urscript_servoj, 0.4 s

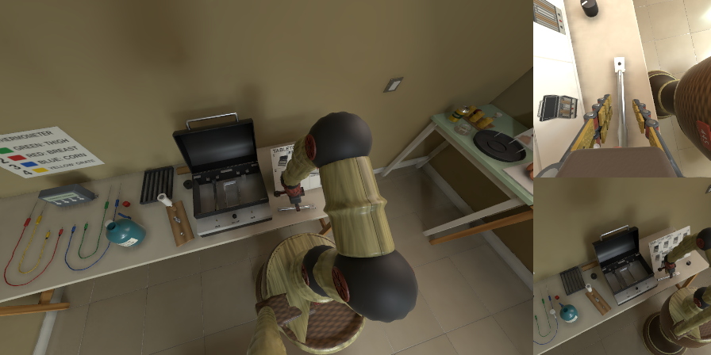R joints 7 -8 65 105 -38 23 131, 357 -110 61, -5 -24 -97, -98 22 0, 42. Torso joints 336. Base. Camera 39 170 953, 51 -17 -85, -31 -95 0
servoj([0.1293, -0.1312, 1.1345, 1.8383, -0.6697, 0.4029, 2.2925])
rq_move(173)
set_torso([0.336])
set_base([0.000, 0.000, 0.0000])

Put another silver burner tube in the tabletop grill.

servoj([0.1312, -0.0931, 1.2252, 1.7514, -0.7398, 0.3708, 2.3586])
